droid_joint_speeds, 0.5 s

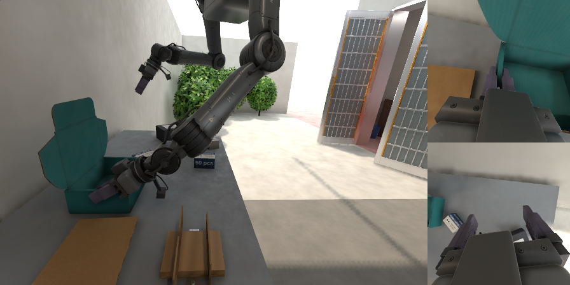R joints -25 24 -11 127 -12 -66 34, 374 -228 275, 52 3 -85, 5 -100 0, 94. L joints -3 15 0 53 -20 11 3, 483 323 57, 83 -22 -51, -26 -97 0, 13. Torso joints 680. Base. Camera 360 835 362, -32 -89 -32, -94 33 5

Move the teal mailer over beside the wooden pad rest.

[0.00, 0.00, 0.00, 0.00, 0.00, 0.00, 0.00, 0.00, 0.00, 0.01, -0.01, 0.00, -0.01, 0.00, 0.00, 0.64, 0.000, 0.000, 0.000, 0.000]
